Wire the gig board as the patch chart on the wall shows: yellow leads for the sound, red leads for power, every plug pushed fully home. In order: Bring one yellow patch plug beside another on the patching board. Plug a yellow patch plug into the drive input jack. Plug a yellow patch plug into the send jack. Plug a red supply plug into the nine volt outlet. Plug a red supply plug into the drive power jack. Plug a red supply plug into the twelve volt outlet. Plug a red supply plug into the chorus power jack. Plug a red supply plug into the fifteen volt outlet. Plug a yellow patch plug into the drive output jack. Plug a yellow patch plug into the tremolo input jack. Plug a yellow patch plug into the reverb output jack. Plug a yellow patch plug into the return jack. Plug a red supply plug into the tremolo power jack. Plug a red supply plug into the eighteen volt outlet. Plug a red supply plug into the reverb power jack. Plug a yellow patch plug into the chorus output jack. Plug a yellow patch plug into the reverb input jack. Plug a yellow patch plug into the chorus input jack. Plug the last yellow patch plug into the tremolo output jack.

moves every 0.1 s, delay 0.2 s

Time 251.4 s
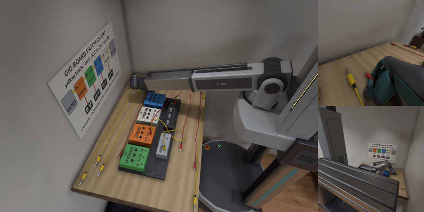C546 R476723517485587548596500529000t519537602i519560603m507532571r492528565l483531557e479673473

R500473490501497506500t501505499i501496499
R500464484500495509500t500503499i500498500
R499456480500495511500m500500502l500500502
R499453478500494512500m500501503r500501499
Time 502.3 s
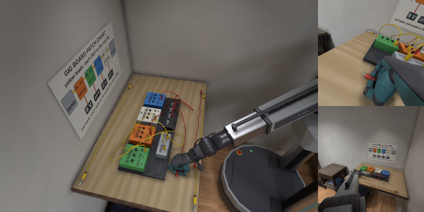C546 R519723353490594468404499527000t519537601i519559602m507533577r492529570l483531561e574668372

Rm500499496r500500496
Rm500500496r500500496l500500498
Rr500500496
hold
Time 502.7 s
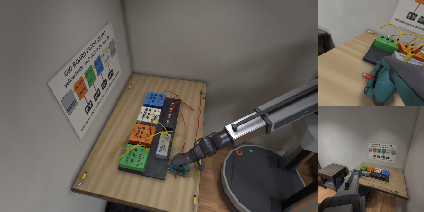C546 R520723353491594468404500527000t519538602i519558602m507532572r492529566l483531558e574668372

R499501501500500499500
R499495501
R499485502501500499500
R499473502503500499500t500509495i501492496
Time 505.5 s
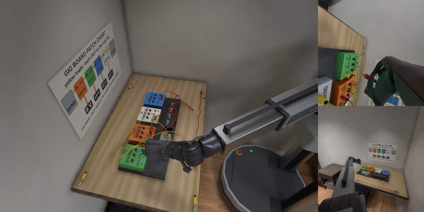C546 R487677365472555579406502465000t518538604i519558604m507532570r492529564l483531557e549644347

R480536510513492506500
R486535508509494504500
R493529505504497503500
R497522503t501512492i502491495
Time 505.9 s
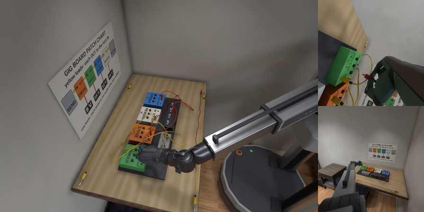C546 R477690369458536583411503454000t518538604i519558604m507532570r492529564l483531557e545662350

R499514502t501510493i501492496
R500507501t501507496i501496498l501500500
hold
hold
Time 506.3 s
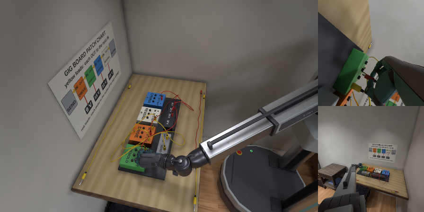C546 R476698370456533584412502453000t518538604i519558604m507532570r492529564l483531557e544669350

R500499501
hold
R501501501501500500500
R502502501503500501500
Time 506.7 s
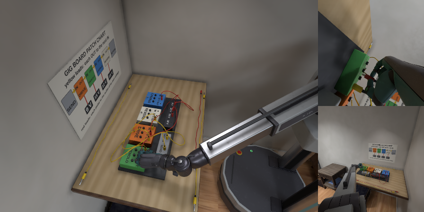C546 R476698370456533583412502453000t518538604i520559604m507532570r492529564l483531556e544669350

R502502500503500501500
hold
hold
R499500502
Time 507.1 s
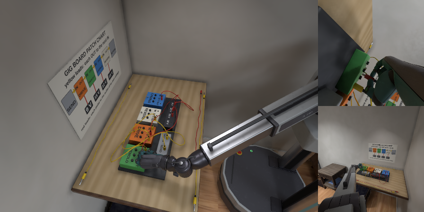C546 R477699369455530584412502453000t518538604i520559604m507532570r492529564l483531556e545671350

R499500502501500501500
R500501502501500502500
R500502502500500502500
R500502502
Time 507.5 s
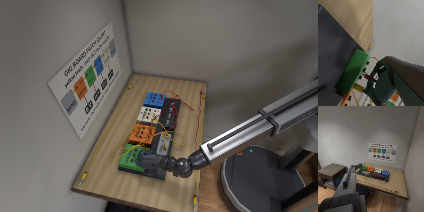C546 R477699370455528585412502453000t518538604i520559604m507532570r492529564l483531556e545672350

R500502501
R500502501
hold
R500501501
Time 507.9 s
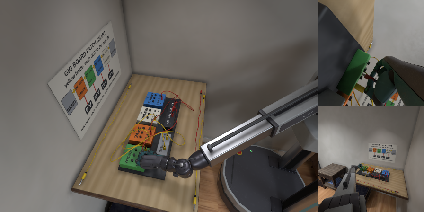C546 R477700370455528585412501453000t518538604i520559604m507532570r492529564l483531556e545673350

R500501501
R500502501
hold
R499501501
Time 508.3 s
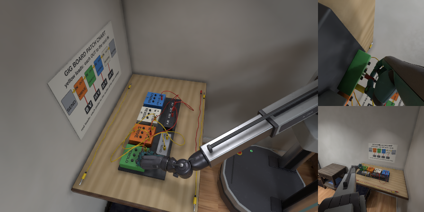C546 R477700370455528585412501453000t518538604i520559604m507532570r492529564l483531556e545673350

R499502501
hold
R500502501t502508495i500494497
R500500501
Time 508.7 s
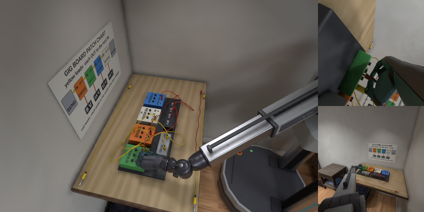C546 R477701370455528585412501453000t518538603i520559604m507532570r492529564l483531556e545674350

hold
hold
hold
R499500501
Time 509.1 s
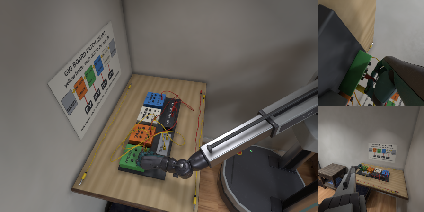C546 R477701370455528585412501453000t518538603i519559604m507532570r492529564l483531556e545674350

Rt500507497i502493496
R499501501t500509496i502491495
R499503501
R500504501t501509495
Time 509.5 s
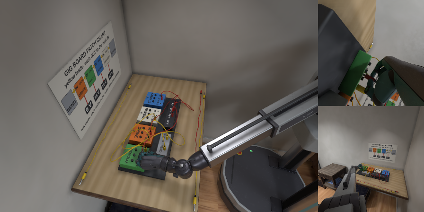C546 R477701370455528585412501453000t518538604i520558604m507532570r492529564l483531556e545674350

R500505502t502511494i502490494
R500506502t502513492i502488492
R499506502t502515491i501487491
R500507502t504516489i500486490
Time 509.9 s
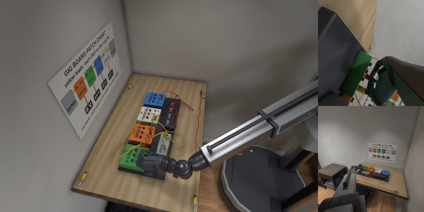C546 R477702369455528585412501453000t516538604i522558603m507532570r492529564l483531556e545675350

R500506502t505518488i502484489
R499507502t505518487i503484488
R499508502
R499508502
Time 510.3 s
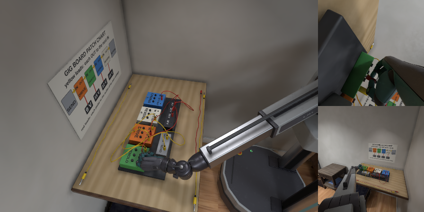C546 R477703369455528585412501453000t515539604i519557603m507532570r492529564l483531556e545676350

R499507502
hold
hold
hold
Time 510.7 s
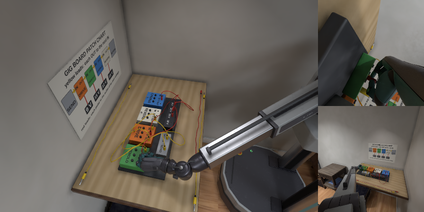C546 R477704369455528585412500453000t514539604i519558603m507532570r492529564l483531556e545677349

R499503502
R499500502
R499499502
hold
hold
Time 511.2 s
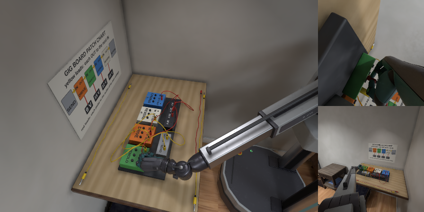C546 R477704369455528585412501453000t515538604i519557603m507532570r492529564l483531556e545676350

hold
Rt503511493i502491494
Rt500501499i500499499r500500499
Rt499499500i499501500r499500500
Rt499499500i499501500r499500500
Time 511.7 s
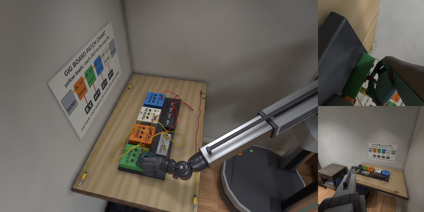C546 R477704369455528585412501453000t516538604i521557603m507532570r492529564l483531556e545676350

Rt500499501i499502501r500500499
Rt500498500r500500499
Rt500495500i499505501
Rt501492499i498510502m500501507r500500503l500500506
Rt502492500m500501506r499501510l500500505
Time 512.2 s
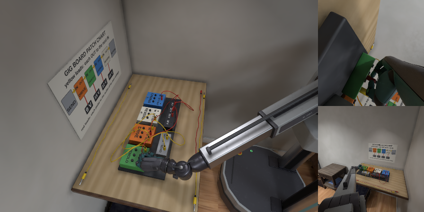C546 R477704369455528585412501453000t515536604i519559603m507532570r492529564l483531556e545676350

R500500501t502496500i499504501m500502512l499501509
Rm500501505l500500505
Rt501500500r500502505l499501507
Ri500499500m500501503r500501503l500501502
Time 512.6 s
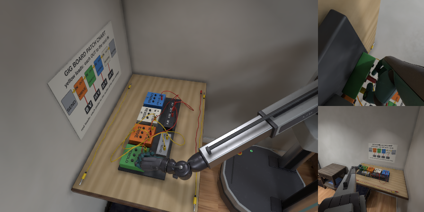C546 R477704370455528585412501453008t516528604i517568605m507534579r491529573l483531563e545676350

Rl500501502
Rr500501501l500501504
Rm499501503
Rm499501503
R502499498499500500500l500500501
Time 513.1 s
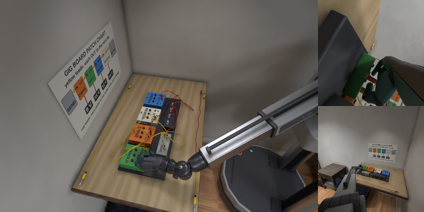C546 R477704370455528585412501453008t517528604i518567605m507535583r491531578l482532570e545676350

R506496491498499500500m500501503
R510493486496498500500m500501502
R512491486492499499500
R511490488489500499500
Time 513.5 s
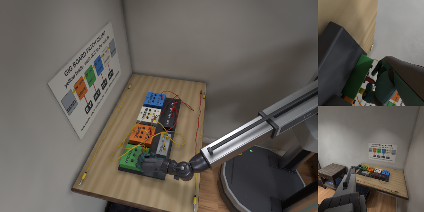C546 R479703366454531583413499451008t517528604i518567605m506536586r491532578l482532570e548675348

R511490489489500499500
R512490491489500499500
R513489494489500498500
R513488497488500498500
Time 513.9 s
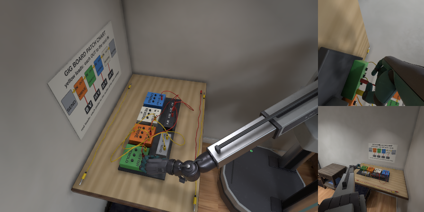C546 R484699361454544577413493452008t517528604i518567605m506536587r491532578l482532570e553667346

R513488498489501499500
R514489499489501499500
R515489500489501499500
R515489503489502499500
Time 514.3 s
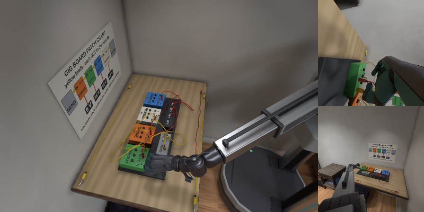C546 R490695359456557569412487454008t517528604i518567605m506536587r491532578l482532570e558659349

R515490503489502499500
R515491504488501499500
R516492505488501498500
R516493505489502498500
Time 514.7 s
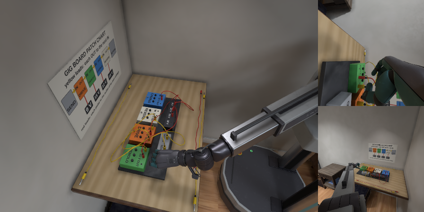C546 R497691359458568560411481459008t517528604i518567605m506536587r491532578l482532570e564653353

R516493504489502498500
R517494505489502498500
R517495506489502498500
R517497506489502498500
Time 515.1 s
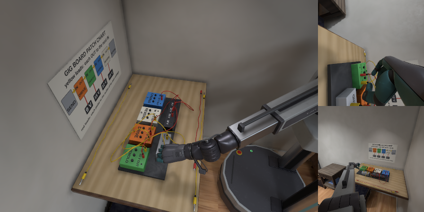C546 R504688360461578549409478464008t517528604i518567605m506536587r491532578l482532570e571647358

R518498505489502498500
R518499505489502498500
R518500505489502498500
R517501506490503498500
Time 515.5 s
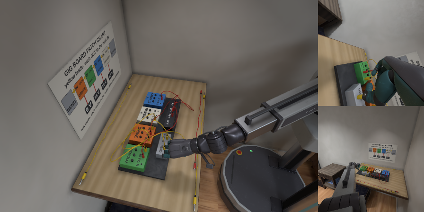C546 R512687362465586537408475471008t517528604i518567605m506536587r491532578l482532570e577644364

R518502506490503497500
R517503505489503497500
R517505505489503497500
R516507506489503497500
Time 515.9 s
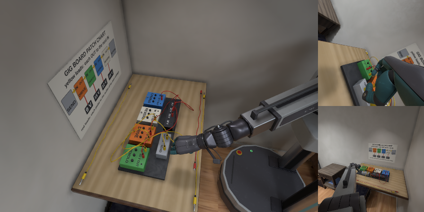C546 R520688363469592525406474478008t517528604i518567605m506536587r491532578l482532570e584643369

R516507505489503497500
R516507505490503497500
R515509505490503496500
R514511505490503496500
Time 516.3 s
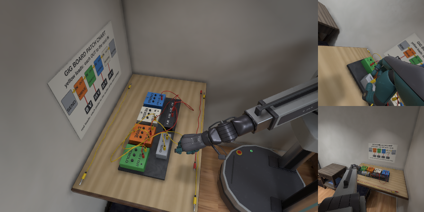C546 R527691364474596511404475487008t517528604i518567605m506536587r491532578l482532570e590644374

R513512505490504496500
R512512504490504496500
R511512504490504496500
R511514504490504496500
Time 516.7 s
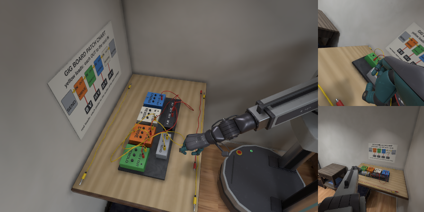C546 R533696366479598498402479495008t517528604i518567605m506536587r491532578l482532570e593646378

R510515505491504496500
R509514504491505495500
R509515504491505495500
R508516504491505496500
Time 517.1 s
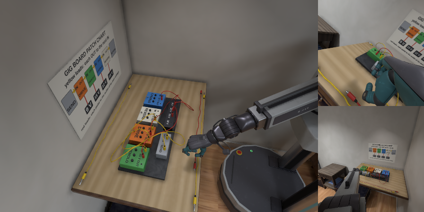C546 R538702366485598486401485504008t517528604i518567605m506536587r491532578l482532570e596650382

R507515504491505496500
R507517503490506495500
R507522503489507495500
R506524503490506495500
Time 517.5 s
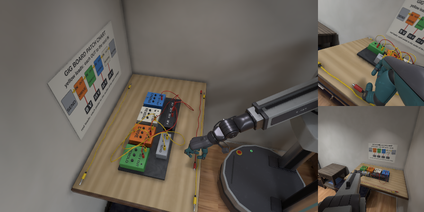C546 R541709367489596474401492514008t517528604i518567605m506536587r491532578l482532570e597655385

R503520503495503496500
R501514502499501497500
hold
hold
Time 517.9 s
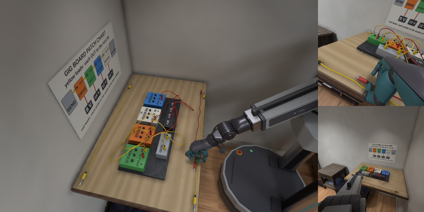C546 R543718368493594466402499520008t517528604i518567605m506536587r491532578l482532570e597662387

hold
R499502496
R499504492t500501500i500499500
R499505492t500503499i500497499m500500499r500499499
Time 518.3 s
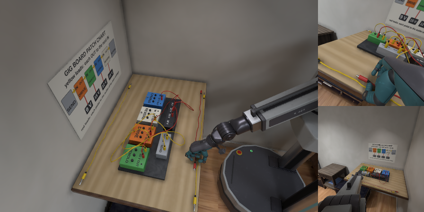C546 R543718367493594466402500520008t517528604i518567605m506536587r491532578l482532570e597662387

R499505494t500501500i500498500m500501500r500499500
R499505496t500501500i500498499m500501500
R499505498t501503499i501496498m500499498r500499497l501500498
R499504499t501500500i500499500m500500501r500500499l500500501
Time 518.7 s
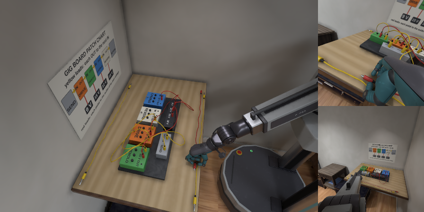C546 R543720364493594466402500520006t517530604i518565605m506537586r492531578l482532570e596664384

R499504500t500501499i500497499m500499500r500500499l501500500
Rt500500501i500501501m500500502r500501501l500500502
R500501502
Ri500499500
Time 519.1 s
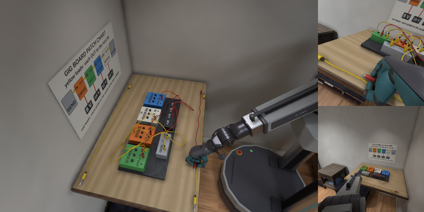C546 R543722363493594466402500520003t518531603i518563604m506536586r492531578l482532570e596665383

Rt499504500i500495499
Rt499505500
Ri501495499
Rt499500500i500499500
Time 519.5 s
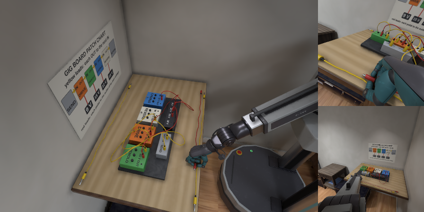C546 R543722363493594466402500520000t519533604i519560604m506536587r492532578l482532571e596665384

Rt499503499i500498499m500500498r500499498l501500499
Rt499504498i500497498m500499496r500499496l501500497
R499501501m500498496l502499496
Rt500504499i501497499m500498496r500499496l501499496
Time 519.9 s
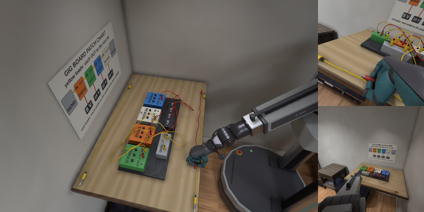C546 R543722363493594466402500520000t518535603i519557603m506536585r492531577l482532569e596665384

Rt500504499i501496499m500498496r500499496l501499496
Rt500505498i501496498m500498496r500499496l501500497
Rt500506497i501495497m500499496r500499496l501500497
Rt500507497i501494497m500499496r500499496l501500496
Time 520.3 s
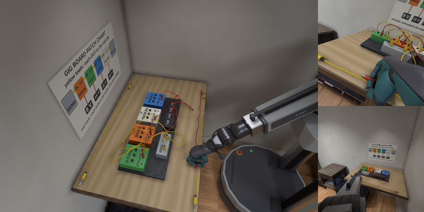C546 R543722363493594466402500520000t519536604i520556603m506533580r492530573l483531564e596665384

Rm500499496r500499496l501500496
Rm500499496r500499496l501500497
Rt500507496m500499496r500499496l501500497
R498500501
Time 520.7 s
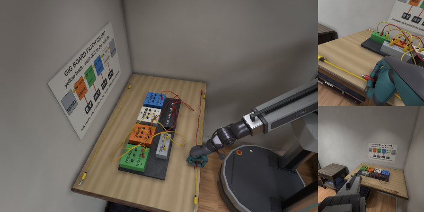C546 R543722363493594466402500520000t519536604i520556603m507532575r492529568l483531560e596665384

R498498501m500500497r500500496
R495497502
R493497503
R489498505i501493496m500501498l500501500
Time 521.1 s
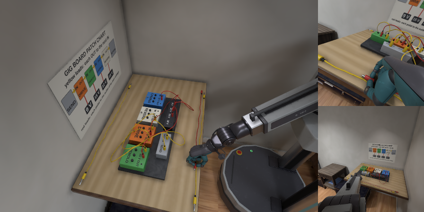C546 R542721363493594466402500520000t519537605i520556603m507531572r492528565l483530557e596664384

R485499506
R482500507
R482502507
R485503506
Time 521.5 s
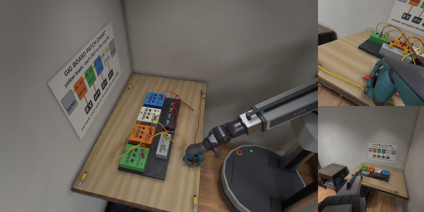C546 R537721365493594466402500520000t519537605i521556603m507532570r492529564l483531557e590664385

R489503504
R494502502
hold
R499502501
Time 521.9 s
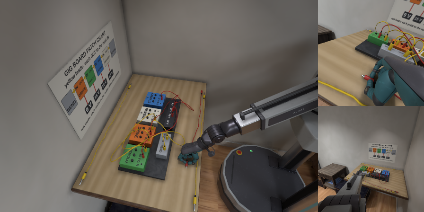C546 R532722367493594466402500520000t519537605i521556603m507532570r492529564l483531557e586666386

hold
hold
Rt500504498i500497498
Rt500499500i500500501r500500499
Ri500501500r500500499
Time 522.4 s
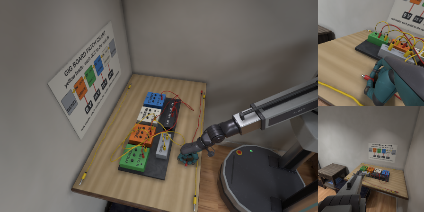C546 R532722367493594466402500520000t519537605i521556603m507532570r492529564l483531557e586666386

R500501501t500499500r499500500
Rt500499500i500501500r499500500
Rt500498500i500502501r501500500
Rt500494500i500506502m500500501r500500501l500500501
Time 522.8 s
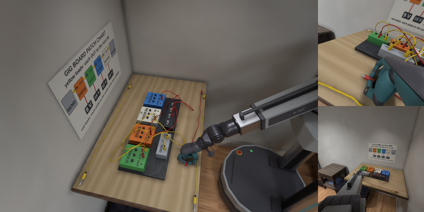C546 R532722367493594466402500520000t519536604i521557603m507532570r492529564l483531557e586666386

Rt499491501i499511502m500501508r500500503l499501504
Rt499494501i497511502m500501511r499502509l500500506
Rt499499499i498505500m500502511l500500510
Ri498500500m500503509r499502508l500501507
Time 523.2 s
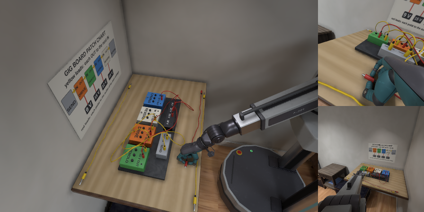C546 R532722367493594466402500520005t519528605i520565605m507533574r492529567l482532559e586666386

Rt499502499m500503507r499501506l500501508
Rt500504499i500497499m500501503r500500502l500501504
Rt499500500i500499500m500501502r500501502
Rt500499500l500500502
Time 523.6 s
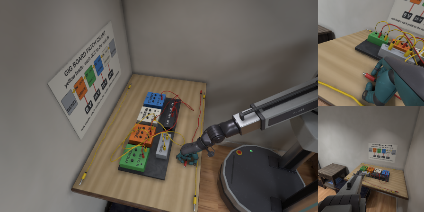C546 R532722367493594466402500520007t518529604i518567605m507536586r491531577l482532569e586666386

hold
R499501501
R499502501
R500504501t500501500i500499500
R500505501t500503499i500497499m500499499r500499497l501500499
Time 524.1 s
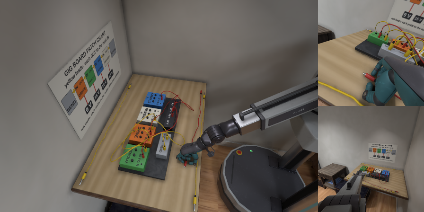C546 R532722367493594466402500520007t517529604i518566605m507536586r491532579l482532571e586666386

Rt501506498i501494498m500498496r500499496l501499497
R500504501t501507498i501493498l502499496
Rt500506499m500498496r500499496l502499496
Rm500498496r500499496l502500496
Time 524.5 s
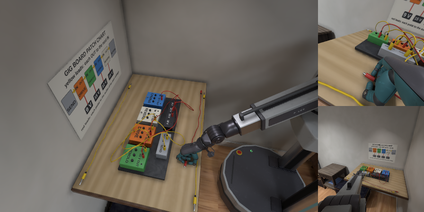C546 R532723367493594466402500520000t518533602i519561603m507535583r492531576l482531568e586667386

R500503501t500506499i501495498m500498496r500499496l501499496
Rt500509497i501492496m500499496r500499496l501499496
R499504501m500499496r500499496l501499496
Rt500511497i502491496m500499496r500499496
